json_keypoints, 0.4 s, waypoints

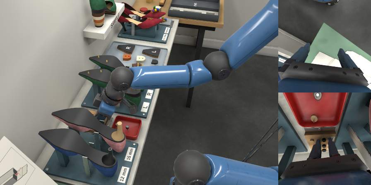R 727 -212 25, 41 -9 -91, 21 98 0, 26. L 529 184 52, 0 0 -100, 0 100 0, 94. Camera 690 477 761, -12 -74 -66, -99 15 1
{"right": {"points": [677.7, -200.8, 133.5, 722.5, -234.3, 24.9, 732.2, -189.6, 24.8]}, "left": {"points": [529.1, 183.8, 172.2, 529.1, 240.8, 52.2, 529.1, 126.8, 52.2]}}

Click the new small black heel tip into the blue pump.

{"right": {"points": [677.8, -200.8, 133.3, 725.3, -221.7, 24.7, 729.6, -202.2, 24.6]}}
